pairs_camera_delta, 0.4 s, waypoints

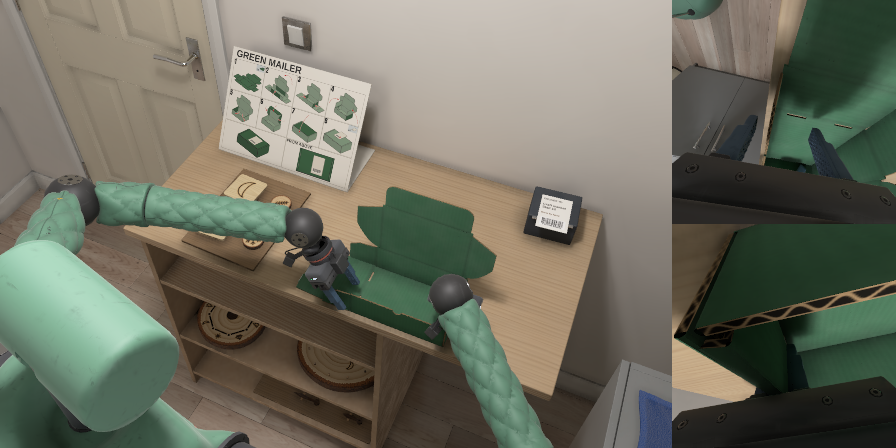R 286 185 1525, 25 19 95, -90 -31 30, 9. L 26 160 1523, 47 73 50, 43 -68 59, 68. Base. Camera 2172, -2 -67 -75

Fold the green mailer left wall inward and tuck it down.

R: position x=+2 y=+0 z=+1 rotation rx=+0.1 ry=+0.1 rz=+0.0 grip=-9 | L: position x=+0 y=-35 z=+31 rotation rx=-0.1 ry=+0.1 rz=+0.1 | base forward=+0 left=+0 turn_left=+0.0
